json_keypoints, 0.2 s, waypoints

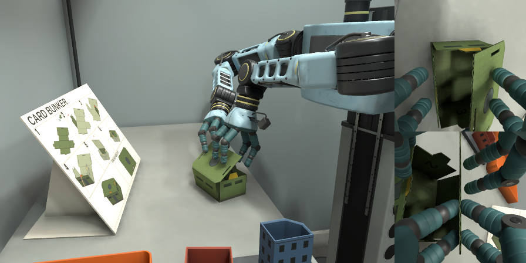R 457 -66 902, 51 71 -48, 62 8 78, 0, tips 18 -6 130, 19 6 130, -19 6 130, -19 -6 130. L 431 -2 893, 31 4 -95, 94 12 31, 63, tips 19 39 131, 19 -40 131, -19 -39 131, -19 40 131. Base. Camera 804 670 1204, -36 -88 -29, -92 39 -2
{"right": {"points": [396.4, -151.5, 959.4, 451.2, -66.7, 893.8, 463.7, -65.1, 909.4], "thumb": [18.4, -5.7, 130.1], "index": [18.6, 6.1, 130.1], "middle": [-18.6, 6.1, 130.3], "ring": [-18.6, -5.7, 129.8]}, "left": {"points": [394.8, -6.1, 1007.2, 470.8, 3.4, 905.9, 392.2, -6.5, 880.3], "thumb": [18.6, 39.5, 131.2], "index": [18.6, -40.0, 131.1], "middle": [-18.6, -39.4, 130.9], "ring": [-18.6, 40.2, 130.9]}, "base": [0.0, 0.0, 0.000]}

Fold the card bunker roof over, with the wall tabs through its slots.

{"right": {"points": [397.7, -151.4, 960.0, 452.4, -66.6, 894.3, 464.9, -65.0, 909.8], "thumb": [18.4, -6.7, 130.1], "index": [18.6, 7.1, 130.1], "middle": [-18.6, 7.1, 130.3], "ring": [-18.6, -6.7, 129.8]}, "left": {"points": [391.9, -6.4, 1003.8, 467.7, 3.2, 902.4, 389.2, -6.8, 876.8], "thumb": [18.6, 39.7, 131.2], "index": [18.6, -40.0, 130.8], "middle": [-18.6, -40.4, 130.5], "ring": [-18.6, 40.3, 130.9]}, "base": [-0.2, 0.0, 0.000]}
